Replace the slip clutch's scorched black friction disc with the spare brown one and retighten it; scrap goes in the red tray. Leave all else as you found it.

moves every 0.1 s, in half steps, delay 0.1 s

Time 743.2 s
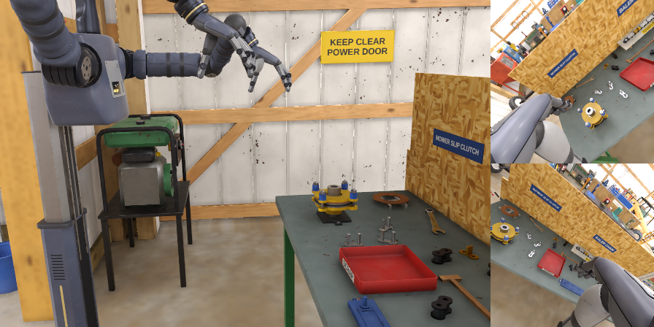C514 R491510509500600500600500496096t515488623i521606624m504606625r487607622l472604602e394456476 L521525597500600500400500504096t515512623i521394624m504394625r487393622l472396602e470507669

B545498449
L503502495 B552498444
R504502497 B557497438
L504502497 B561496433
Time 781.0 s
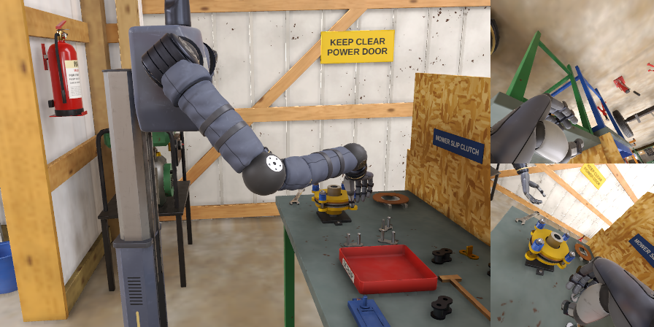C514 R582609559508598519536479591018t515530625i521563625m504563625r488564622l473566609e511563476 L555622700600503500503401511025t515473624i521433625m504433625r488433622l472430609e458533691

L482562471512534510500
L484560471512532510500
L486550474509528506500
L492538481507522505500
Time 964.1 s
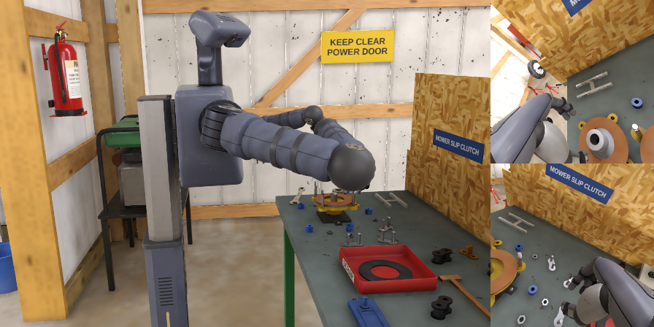C514 R580598553494597525600504507010t515529625i516564625m506544575r490540566l479539559e554556458 L588603642500600500407500463060t515491624i523415626m506415625r490460566l479461560e509572689

L502568502
L502552502
L500526500
hold
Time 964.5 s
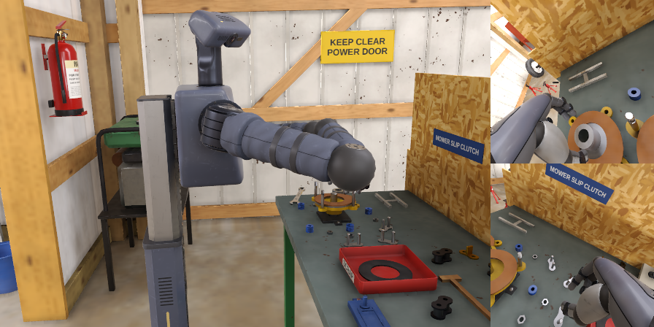C514 R580598553494597525600504507010t515529625i516564625m506544575r490540566l479539559e554556458 L589618642500600500407500463060t515491624i523416626m506415625r490460566l479461560e506577688

hold
L500500500
L500504500t500499500i500499500
L500518500t500498500i500500499m500501500r500500499l500500499
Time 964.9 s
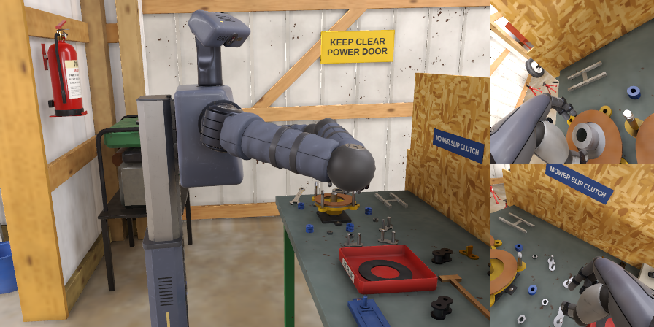C514 R580598553494597525600504507010t515529625i516564625m506544575r490540566l479539559e554556458 L589619642500600500407500463060t515491624i523415626m506415625r490460566l479461560e506577688

L500530500t500499500i500501500l501500500
L500536500
L500538500
L500536500
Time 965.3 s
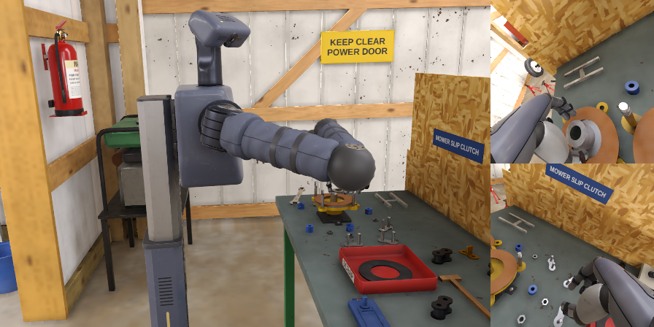C514 R580598553494597525600504507010t515529625i516564625m506544575r490540566l479539559e554556458 L589625642500600500407500463059t515489624i523416626m506416625r490460566l479461559e505579687

L500530500e498504498
L498518500
hold
hold
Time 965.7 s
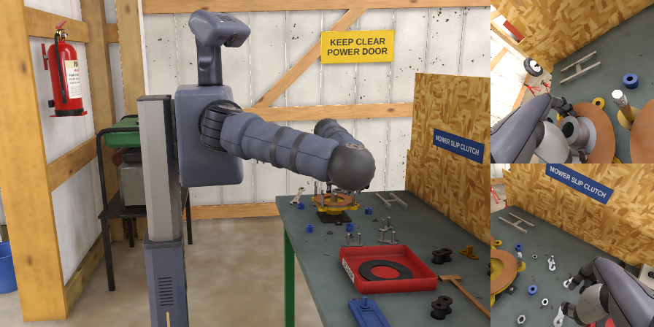C514 R580598553494597525600504507010t515529625i516564625m506544575r490540566l479539559e554556458 L589631642500600500407500463058t515489624i523416626m506416625r490460566l479461559e504581687

hold
Lt500492500i500507500m500509500
Lt500488500i500511500m500512500
Lt500488500i500511500m500512500
Lt500490500i500512500m500511500
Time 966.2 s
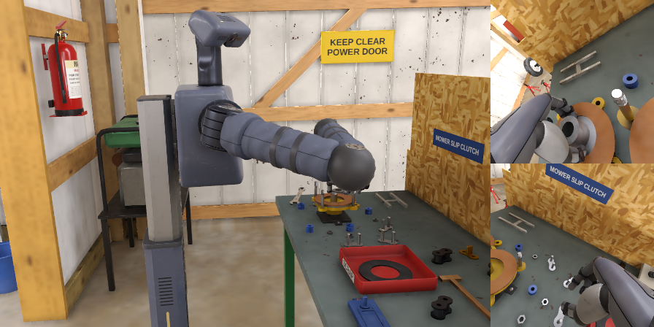C514 R580598553494597525600504507010t515529625i516564625m506544575r490540566l479539559e554556458 L589631642500600500407500463042t515481624i523424626m506424626r490460566l479461559e504581687

L500500500t500497499i500503499m500503498
Lt501485497i499507498m500508497r500500498l500500498
Lt502472492i498512496m499513494r500500497
Ll500500497
Lt502480495i499510498m500510497r500500497l501500497
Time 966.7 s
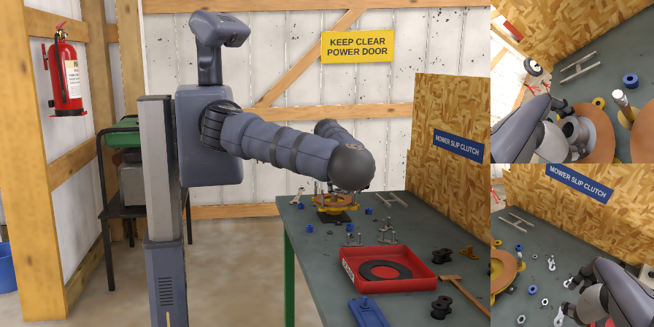C514 R580598553494597525600504507010t515529625i516564625m506544575r490540566l479539559e554556458 L589631642500600500407500463039t515480624i524427625m506426625r490460564l479461558e504581687

Lt502479495m500511497r500500497
Lt503476493i499512497m500513496l501499498
Lt502480495i499510498m500510497r500500497l500500498
Ll500500498
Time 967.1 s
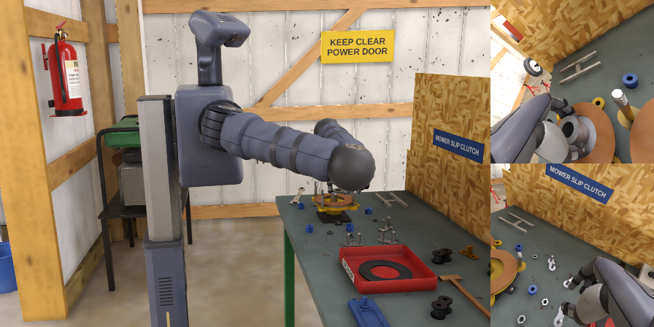C514 R580598553494597525600504507010t515529625i516564625m506544575r490540566l479539559e554556458 L589631642500600500407500463038t515480624i524427625m506426625r491460561l480460555e504581687

L500494500r499499497l500500498
L500486500l500499498
L500474500t502479495m500511497
L500456500t502475493i498512497m500513496r500499499l500499499
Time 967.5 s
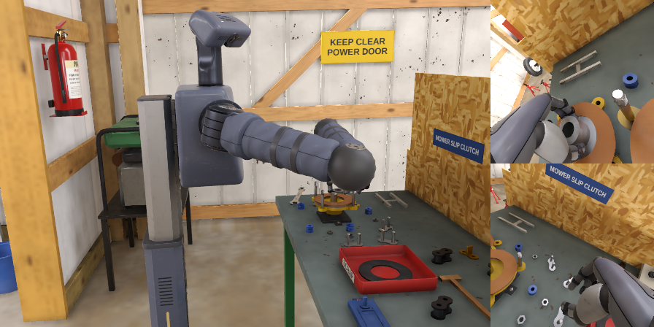C514 R580598553494597525600504507010t515529625i516564625m506544575r490540566l479539559e554556458 L588630642500600500407500463038t515480624i524427625m506426625r490459558l479460552e504580687

L500434500t502472492i498514497m500515495r500499499l500499499
L500408498t502471492
L500398498r500499499l500499499
L500398498t503471491
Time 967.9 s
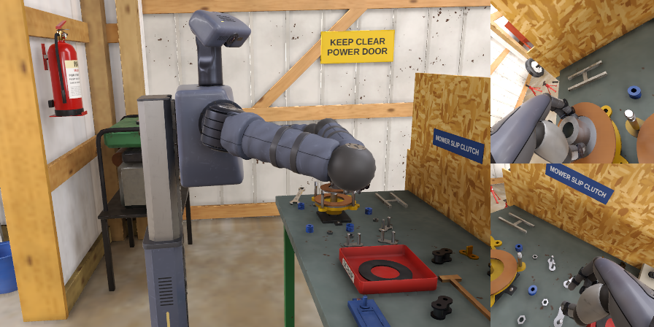C514 R580598553494597525600504507010t515529625i516564625m506544575r490540566l479539559e554556458 L589618642500600500407500463038t515479624i524428625m506426625r490458557l478459551e505577688

L495408485
L486420460e535480493
L478444435e545492480
L475470417e551508469
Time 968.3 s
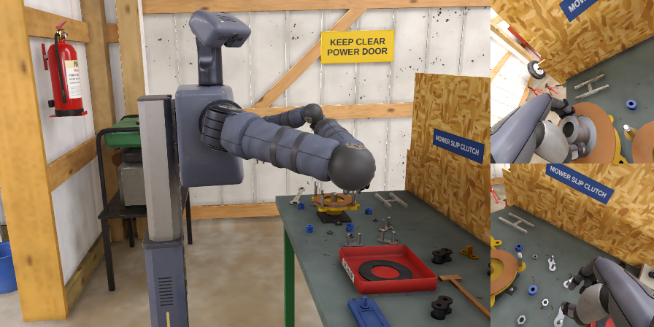C514 R580598553494597525600504507010t515529625i516564625m506544575r490540566l479539559e554556458 L587598637501600500407500463038t516479624i525427625m506426625r490458556l478458551e511572688

L473488408e555520458
L470494406e558522447
L471494408e559510449
L471494412e560480457
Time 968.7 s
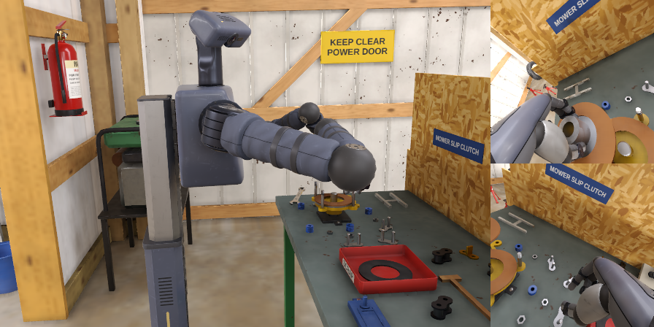C514 R580598553494597525600504507010t515529625i516564625m506544575r490540566l479539559e554556458 L581597617500600500407500463038t516479624i525427625m506426625r490458556l478458551e523575679

L477498429e551466471
L484508454e533470483
L491512477e515484493
Lt501472491i497515496r500499500e504492501
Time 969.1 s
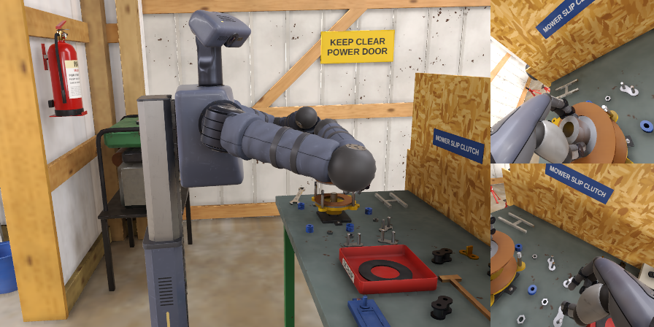C514 R580598553494597525600504507010t515529625i516564625m506544575r490540566l479539559e554556458 L577598604501600500407501463038t516479624i525427625m506426625r490458556l478458551e533570671

L498496500
hold
hold
hold
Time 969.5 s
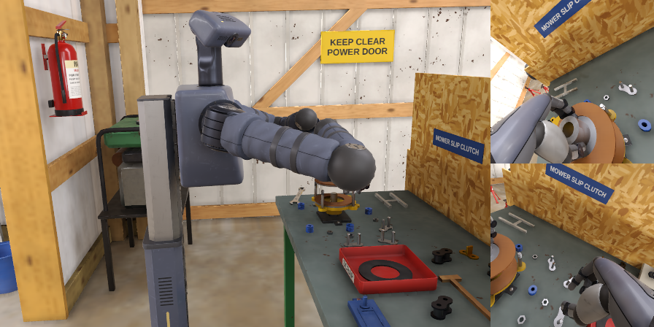C514 R580598553494597525600504507010t515529625i516564625m506544575r490540566l479539559e554556458 L577600604500600500407500463038t516479624i524427625m506426625r490457556l478458551e534570671

hold
L498492500
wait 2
L497500496504500499500e507490496
L499506494506500501500e511488494
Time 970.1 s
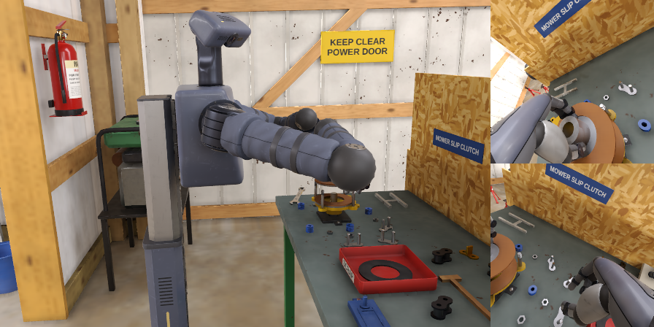C514 R580598553494597525600504507010t515529625i516564625m506544575r490540566l479539559e554556458 L577600604500600500407500463038t516479624i524427625m506426625r490457556l478458551e534570671

L499512496504500501500e507490496
L497514496t500472491e503492504
L495512495e502498500
L492508491e503504493
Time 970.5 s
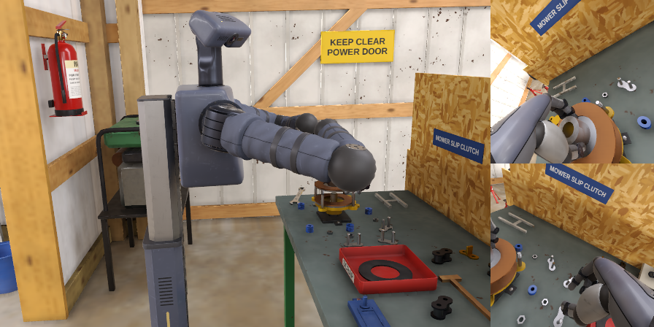C514 R580598553494597525600504507010t515529625i516564625m506544575r490540566l479539559e554556458 L577603603500600503407501463038t516479624i524427625m506426625r490457556l478458551e535568670

L492510491e501508494
L497510495e500506498
L497512496e498506500
L496512499e498506500
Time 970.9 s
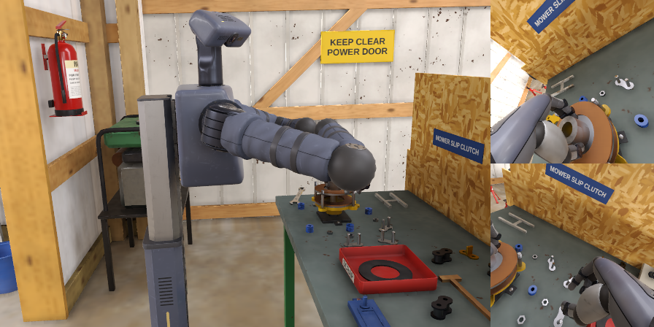C514 R580598553494597525600504507010t515529625i516564625m506544575r490540566l479539559e554556458 L576607602500600503407501463037t513478624i524427625m506425626r490457556l478458551e535569670

Lt504473492m501517494e498504500
L495498497
hold
hold
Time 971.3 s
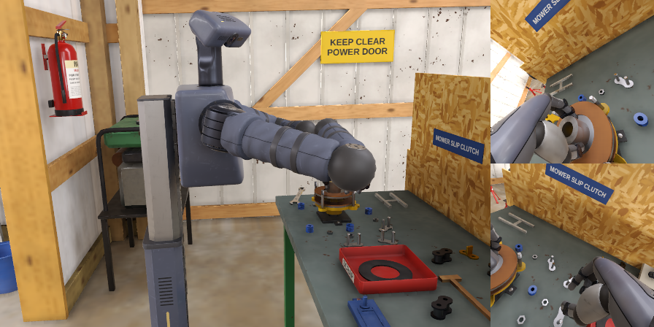C514 R580598553494597525600504507010t515529625i516564625m506544575r490540566l479539559e554556458 L576609602500600503407501463038t514478624i524427625m506425626r490457556l478458551e534571670

L497484496
L497474496
L498466498
L496466499
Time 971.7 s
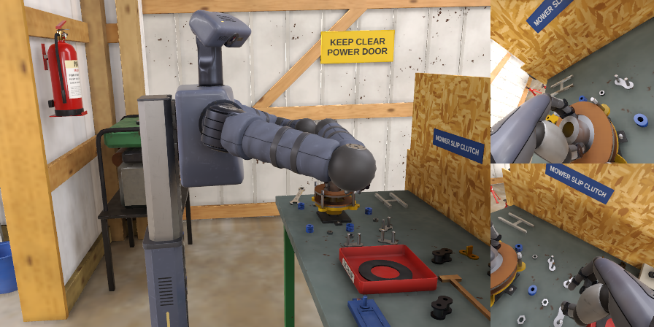C514 R580598553494597525600504507010t515529625i516564625m506544575r490540566l479539559e554556458 L576607602500600503407501463038t515479624i524427625m506425626r490457556l478458551e535570669

L496466499e508478500
L498468498e511470502
L498468498e511468502
L498468498e509472502
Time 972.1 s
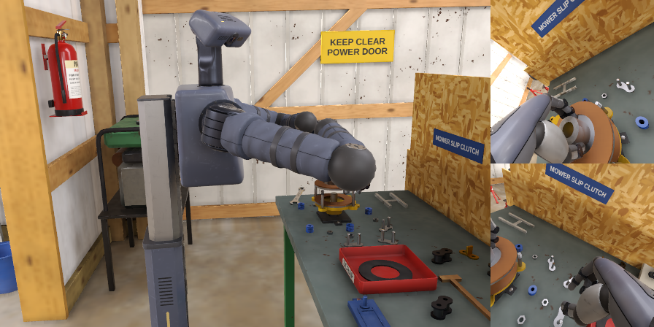C514 R580598553494597525600504507010t515529625i516564625m506544575r490540566l479539559e554556458 L576601602500600503407501463038t515479624i524427625m507426626r490457556l478458551e536566670

L498476500e506482499
Le502490502
hold
hold
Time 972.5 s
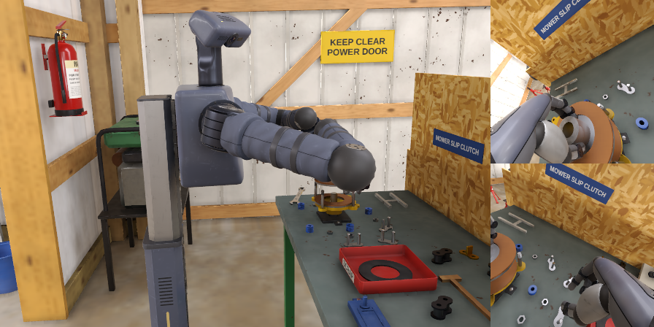C514 R580598553494597525600504507010t515529625i516564625m506544575r490540566l479539559e554556458 L576598602500600503407501463038t515479624i524427625m507426626r490457556l478458551e537562670

L500502502502500500500t503472491e500494502
L503512504504500501500e501490506
L503516504e501490504
L500516502e499492506
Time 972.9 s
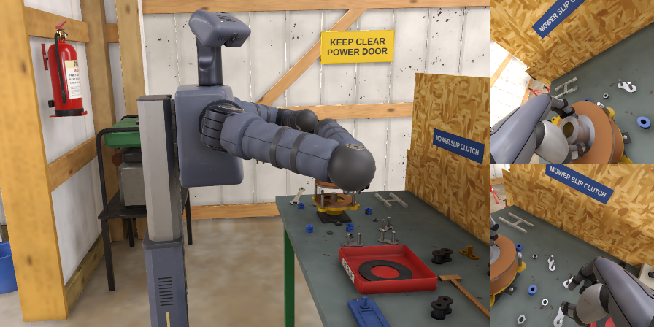C514 R580598553494597525600504507010t515529625i516564625m506544575r490540566l479539559e554556458 L576601603499600504407501463038t516479624i524427625m507426626r490457556l478458551e537561670

L498516500e498498502
L498516500e498506500
L498516500e498508498
L498516498e498508500
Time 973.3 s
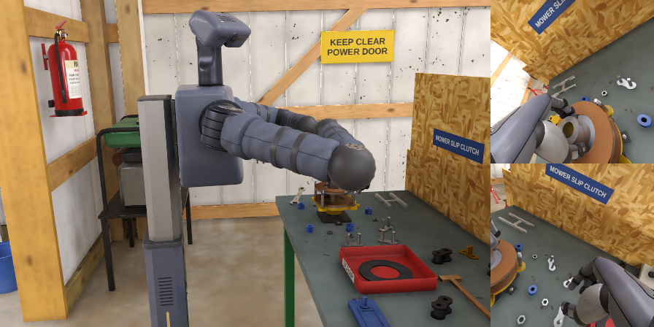C514 R580598553494597525600504507010t515529625i516564625m506544575r490540566l479539559e554556458 L576606603499600504407501463038t516479624i524427625m507426626r490457556l478458551e537562671

L500514498e498506500
L500510498e498506500
L498504500e498504500
hold
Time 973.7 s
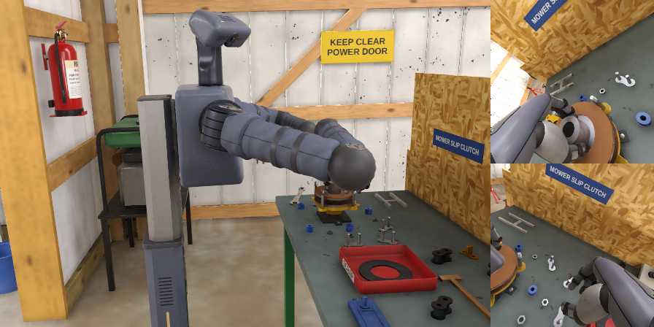C514 R580598553494597525600504507010t515529625i516564625m506544575r490540566l479539559e554556458 L577610603499600504407501463038t516479624i524427625m507426625r490457556l478458551e536564671

hold
hold
L499504496
L497514496
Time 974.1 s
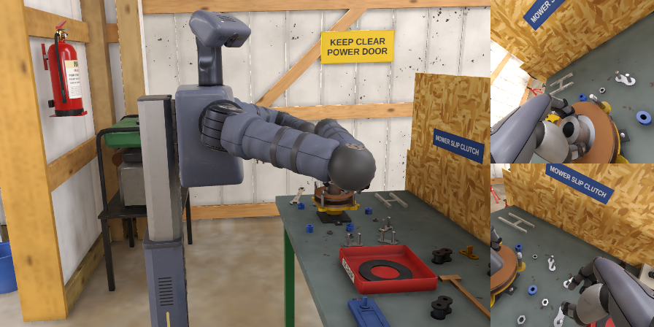C514 R580598553494597525600504507010t515529625i516564625m506544575r490540566l479539559e554556458 L576611603499600504407501463038t516479624i524427625m507426625r490457556l478458551e536564671

L498516498
L499512496
L499504496
hold
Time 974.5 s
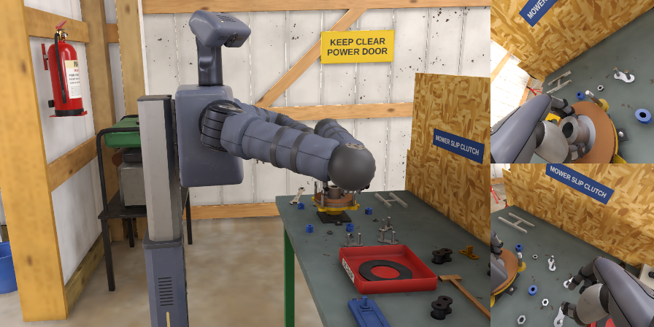C514 R580598553494597525600504507010t515529625i516564625m506544575r490540566l479539559e554556458 L576615603499600505407501463038t515479624i524427625m507426625r490457556l478458551e535566671

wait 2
L497502496t502485497i499507499m500508498
L497500496t500499500i500500501m500501500
Lt500501500i500498500m500498500
L499498496t500503500i500498500m500498500
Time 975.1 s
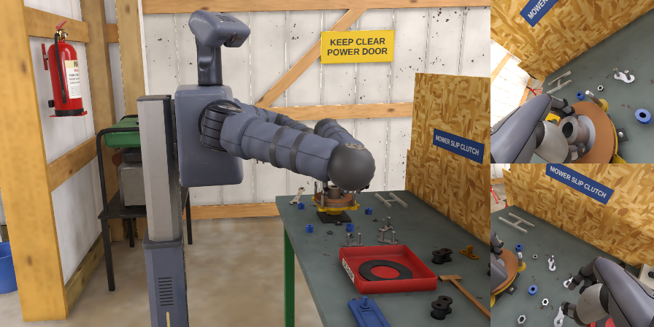C514 R580598553494597525600504507010t515529625i516564625m506544575r490540566l479539559e554556458 L576615603500600504407501463038t515480624i524427625m506425626r490457556l478458551e535566671

L497490496t500503500i500497500m500497500
L498478500t501509500i500493500m500493500r500501502l500501501
L498460500t501509500i500492500m500491499r500500504l501502505e509472502
L498446502t501506500m500494499r500502506l500501504e510466500
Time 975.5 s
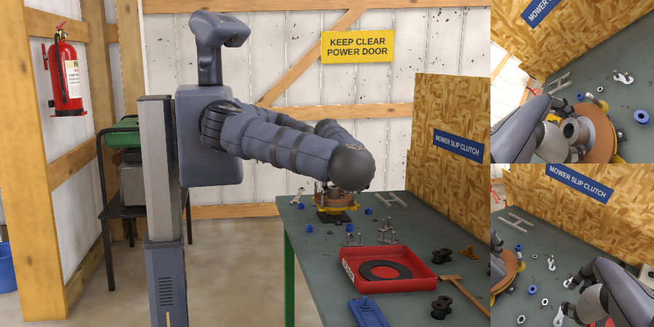C514 R580598553494597525600504507010t515529625i516564625m506544575r490540566l479539559e554556458 L576612603499600504407501463048t514484624i524423626m506420626r490457556l478458551e536565670

L498442500t500502500m500499500r500501503l501502504
L498450500m500502500r500503504l500501504
L500470500r500502503l501501504
Lr500501503l500500503
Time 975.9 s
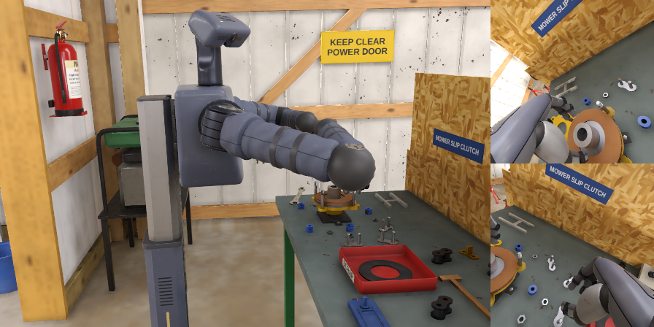C514 R580598553494597525600504507010t515529625i516564625m506544575r490540566l479539559e554556458 L576601603499600504407501463059t515490624i524417626m506415625r490459562l479461556e538559671

Lr500500502
Ll500500501
Lr500500501
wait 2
L500502500
hold
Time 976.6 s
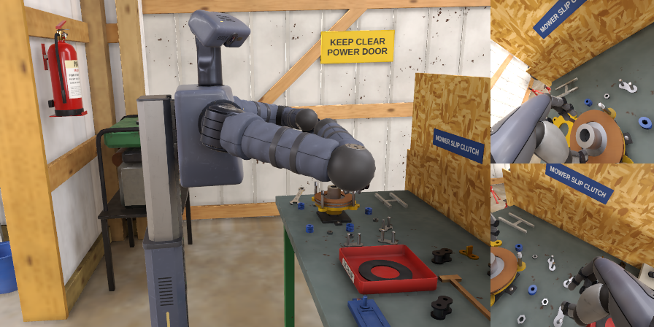C514 R580598553494597525600504507010t515529625i516564625m506544575r490540566l479539559e554556458 L576600603499600504407501463059t515490624i524417626m506416625r490460566l479461560e538559671

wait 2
Li499499500m500501500
Lt500505501i498493501m499511497
Lt500513501i495486501m499532479
Lt500518499i494481498m500537460
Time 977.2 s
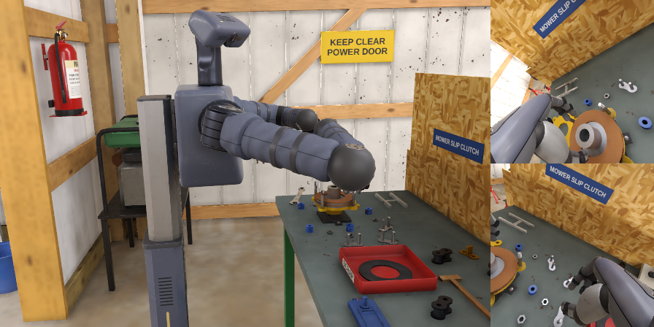C514 R580598553494597525600504507010t515529625i516564625m506544575r490540566l479539559e554556458 L576600603499600504407501463060t515491624i523415626m506419625r490460566l479461560e538559671

Lt500517498i494486497m501526456
Lm501510474
Li497497499m501503490
Li499499500m500500495
